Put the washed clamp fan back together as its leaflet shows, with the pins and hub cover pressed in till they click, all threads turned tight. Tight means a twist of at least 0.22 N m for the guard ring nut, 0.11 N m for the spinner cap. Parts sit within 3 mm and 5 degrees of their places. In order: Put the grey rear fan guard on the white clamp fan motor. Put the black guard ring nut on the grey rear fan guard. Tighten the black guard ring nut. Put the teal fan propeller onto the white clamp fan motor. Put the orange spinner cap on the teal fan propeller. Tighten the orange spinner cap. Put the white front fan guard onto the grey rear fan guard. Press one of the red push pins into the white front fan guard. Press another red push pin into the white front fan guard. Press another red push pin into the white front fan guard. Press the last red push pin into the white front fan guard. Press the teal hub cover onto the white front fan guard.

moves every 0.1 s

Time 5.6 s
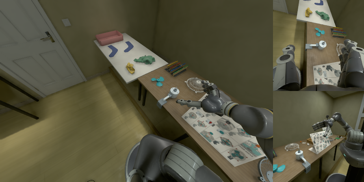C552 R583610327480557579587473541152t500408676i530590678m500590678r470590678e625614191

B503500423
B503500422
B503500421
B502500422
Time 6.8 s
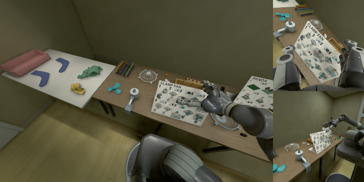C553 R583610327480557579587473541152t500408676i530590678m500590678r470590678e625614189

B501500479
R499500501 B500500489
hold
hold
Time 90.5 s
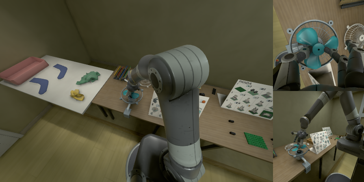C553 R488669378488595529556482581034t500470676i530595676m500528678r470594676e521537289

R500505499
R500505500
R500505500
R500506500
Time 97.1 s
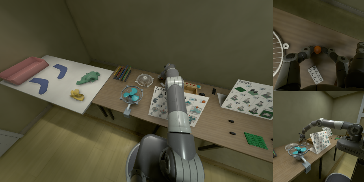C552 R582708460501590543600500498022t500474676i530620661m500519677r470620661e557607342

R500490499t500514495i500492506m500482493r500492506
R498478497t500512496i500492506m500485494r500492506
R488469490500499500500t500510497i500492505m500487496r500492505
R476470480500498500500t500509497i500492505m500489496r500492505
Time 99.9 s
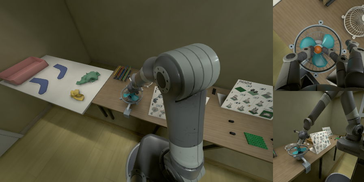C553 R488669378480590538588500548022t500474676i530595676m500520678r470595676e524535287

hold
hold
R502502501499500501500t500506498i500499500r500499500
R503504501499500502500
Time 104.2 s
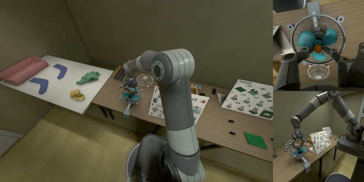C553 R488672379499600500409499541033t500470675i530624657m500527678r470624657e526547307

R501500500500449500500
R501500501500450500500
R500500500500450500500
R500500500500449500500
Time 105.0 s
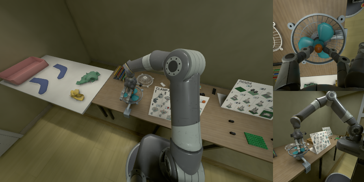C553 R488672379500600500452500413029t500472675i530624657m500525678r470624657e539549313

R500500500500493500500t500504500m500496500
R500500500500532500500t500501500m500500501
R500500500500550500500t500508497i500497503m500485495r500497502
R500500500500554500500t500518493i500493506m500470487r500493506
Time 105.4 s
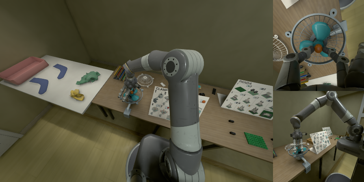C553 R488672379500600500422500437023t500475675i530623658m500521678r470622659e537549312

R500500500500555500500t500524490i500493506m500464482r500492506
R500499500500554500500t500521491i500492506m500468484r500492506
R500499499500553500500t500521492i500492506m500469485r500492506
R500499499500554500500t500519493i500492506m500471487r500492505
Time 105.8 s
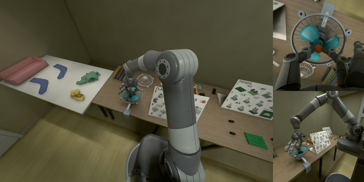C553 R488672379500600500401500516021t500476675i530614666m500520677r470613666e530548309

R500499499500554501500t500518493i500492505m500472487r500492505
R500499499500554501500t500518494i500492505m500473488r500492505e484497492
R499499499500553500500t500517494i500492505r500492505
R499499499500553500500i500492505m500474489r500492505
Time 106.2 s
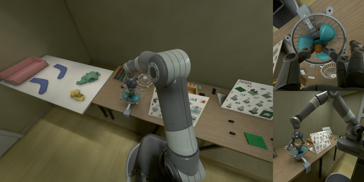C553 R488673379500600500446500584021t500476675i530604672m500520677r470603672e523547306

R499499499500554500500t500517494i500493504m500475489r500491504
R499499499500554500500t500516494i500496502
R499499500500553500500i500498501m500476490r500495502
R499499500500553500500i500498501
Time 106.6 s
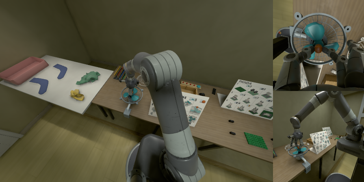C553 R488673379500600499526501597021t500476675i530599675m500521678r470595676e517547304

R499499500501554500500
R498499500501554500500t500515495m500477490
R498499500500553500500i500499500
R499499501500553500500
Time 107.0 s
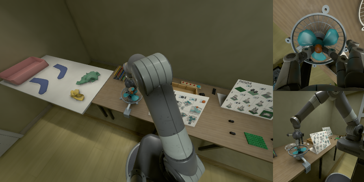C553 R488673379500600499589500546021t500476675i530597676m500521678r470594676e510548301

R499499501500554500500
R499500501501554500500i500498501
R499500501501553500500
R499499501500553500500t500514495m500477491e478508492
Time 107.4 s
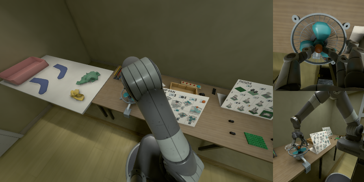C552 R488673379499600500593501464021t500477675i530595676m500521678r470594676e503550297

R500500501500554500500
R500500501500554499500t500511496m500482493
R500499501500554499500t500504499m500493498
R500500501500551500500t500499500m500501500
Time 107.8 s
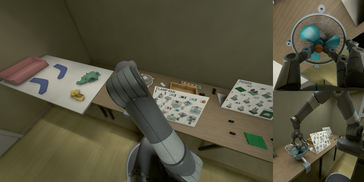C553 R488673379500600500536500407023t500477675i530595677m500523678r470594676e493554294

R501500500500532500500t500498500m500501500
R501500500500511500500t500496500m500502500
R501500500m500502500
Rm500502499
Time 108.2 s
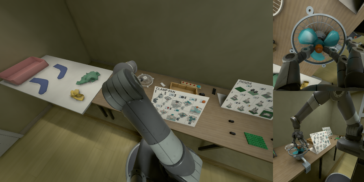C553 R488672379499600501518501402029t500473675i530595677m500525678r470594676e490556292

R500500499500497500500
R500500500500480500500t500499500i500511494m500502500r500511494
R501500500500460500500t500499500i500517491r500520489
R501500500500451500500t500498500i500521487r500520489
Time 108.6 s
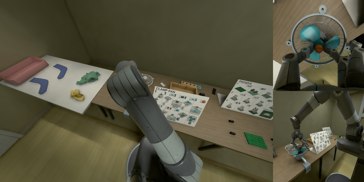C553 R488673379499600500556501417032t500472675i530608670m500527678r470608669e493554294

R500499500500449500500i500516489r500515490
R500499500500449500500t500499501i500511491r500512491
R500500500500450500500i500508493
R500500500500450500500i500506495r500506495
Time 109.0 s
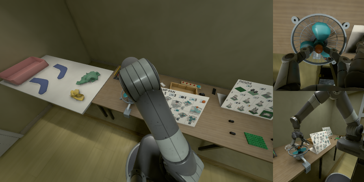C553 R488673379500600500598500481033t500470676i530622659m500527678r470623658e502550297

R500499500500449500500
R500500500500449500500
R501500500500450500500r500502498
R501500499500450500500
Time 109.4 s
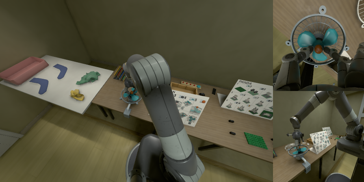C553 R488673379500600500582500557033t500471676i530625657m500527678r470623659e509548300

R500499499500450501500
R500499500500450501500
R501500500500450500500
R500500500500450500500
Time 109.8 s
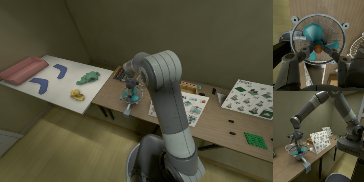C553 R488673379500600501518499598033t500471676i530625657m500527678r470623659e516547303

R500500500500450500500
R501500500500449500500
R501500500500450500500
R500500500500450500500
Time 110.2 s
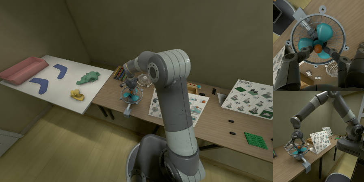C553 R488672379499600501451499587033t500471676i530625657m500527678r470623659e523547306

R500500499500449499500
R500500500500450499500
R500500500500450500500
R501500500500450500500
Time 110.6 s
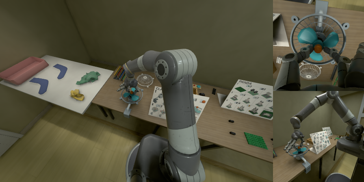C553 R488673379500600500401500517033t500471676i530625657m500527678r470623659e529547309

R501500500500450500500e510502505
R500500500500449500500
R500500500500449500500t500504500m500496500r500502498
R500500500500450500500t500506500m500495500
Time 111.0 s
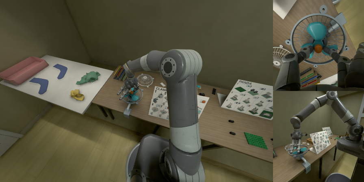C553 R488673379500600500414500450032t500471676i530625657m500527678r470623659e535548311

R500500500500455500500m500495500
R500500500500490500500t500503499m500496499
R500500500500532500500t500509497i500497503m500487495r500499500
R500499500500551500500t500514494i500493506m500478491r500496503
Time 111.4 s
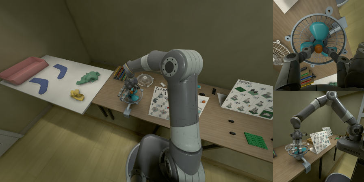C553 R488673379500600500415500447023t500476676i530623658m500522677r470619662e536549312

R500499500500554500500t500514494i500492506m500478491r500493506
R500499500500554500500t500516494i500492506m500478491r500494505
R499498500500554500500t500515495i500492506r500495503
R499498500500554500500i500492505m500477491r500496503
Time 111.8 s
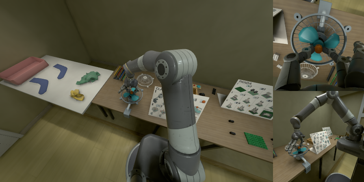C553 R488673379500600500404500527021t500476675i530613666m500521677r470609670e529548309

R499498500500554500500i500492505r500498501
R499499500500554500500i500492505m500478491r500501499
R500499500500554500500i500492505m500479492
R500498500500553501500t500514495i500492505m500480492r500497502
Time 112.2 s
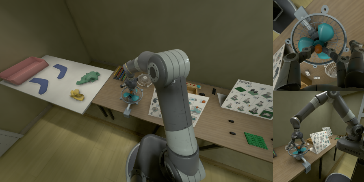C553 R488673379500600500457500590021t500476676i530603672m500521677r470608670e523547307

R499499500501553500500i500493504m500481492r500495503
R499499500500554500500e481500491
R499499500500554500500i500497501m500481493
R499499500500553500500r500498501
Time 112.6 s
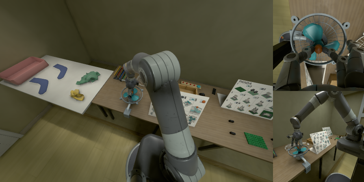C553 R488673379500600500538500593021t500476675i530597675m500521677r470603673e516547303

R499499500500553500500i500498501m500482493r500498501
R499499500500554500500t500513496i500498501r500498501
R499499500500554500500
R499499501500554500500t500512496m500482493r500498501
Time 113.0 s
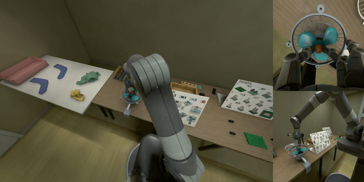C553 R488673379499600500594501534021t500477676i530595676m500521678r470601674e509548300

R500499501500553500500
R500499501500553499500t500511496i500499500m500483494r500498501
R500499501500554499500
R500499500500554500500r500498501
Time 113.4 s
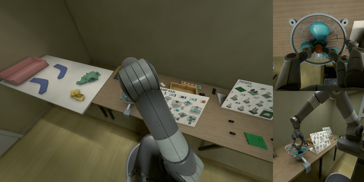C553 R488673379500600500588500453022t500477676i530594676m500522678r470600675e501551297

R500499500500554500500t500510497m500484494
R500499500500554499500
R500499500500553499500t500508497m500487495
R500500500500553500500t500503499m500495499
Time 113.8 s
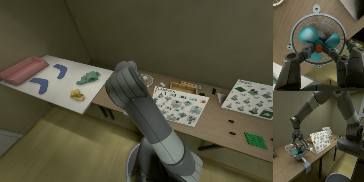C553 R488673379500600500525500403022t500477676i530594676m500522678r470599675e492555294

R500499500500551500500t500499500m500501500r500501500
R500499500500533500500t500498500m500502500
R500500500t500497500m500503500
Rt500496500m500503500r500499500
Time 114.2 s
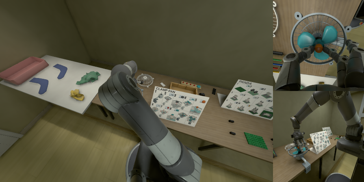C553 R488673379499600500485500401028t500474676i530594676m500525678r470600675e487558292

hold
Ri500510495r500508495
R500500499500486500500i500519489r500515491
R501500499500464500500t500499500i500520488r500520487
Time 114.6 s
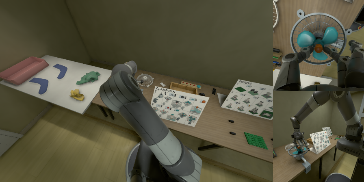C553 R488673379499600500502500400032t500471676i530607670m500527678r470609669e488557292

R501500500500450500500i500519487r500516488
R500499501500447500500i500513491
R500499500501447500500i500508494r500505496
R500499500501447500500i500504497r500503497
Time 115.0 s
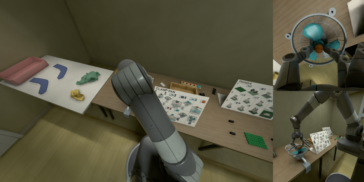C553 R488673379500600500575500433033t500471676i530623658m500527678r470619662e497552295

R500500500500447500500
R500500500500447500500i500502498r500505496
R500500500500447500500r500509492
R501499499500447500500r500509492
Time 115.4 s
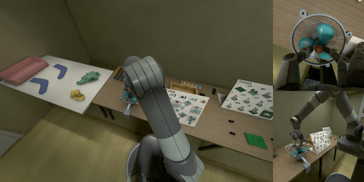C553 R488673379500600500600500500033t500471676i530623659m500527678r470621661e505549298

R501499500500447500500i500503498r500505496
R500500500500447500500
R500500500499447500500i500502498
R500500500499447500500
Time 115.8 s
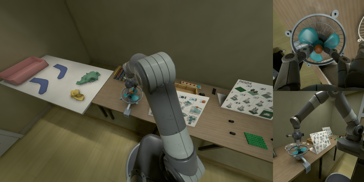C553 R488673379500600500559500580033t500471676i530625657m500527678r470625657e513548302

R500500500500447501500
R501499500500448501500
R501499499500448500500
R500500500500447500500
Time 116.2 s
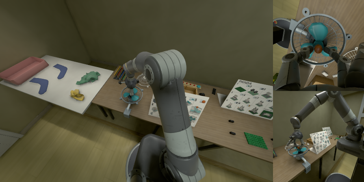C553 R488673379500600500481500598033t500471676i530625657m500527678r470625656e520547305

R500500500500447500500
R501500500500447500500e511501505
R501500499500447500500
R500500499500447500500
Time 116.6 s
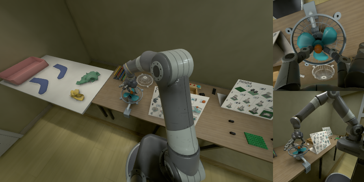C552 R488673379500600500415499552033t500471676i530625657m500527678r470625656e526547307

R500500500500448500500
R500500501500448500500
R500500501500447500500
R500500500500447500500t500501500m500498500
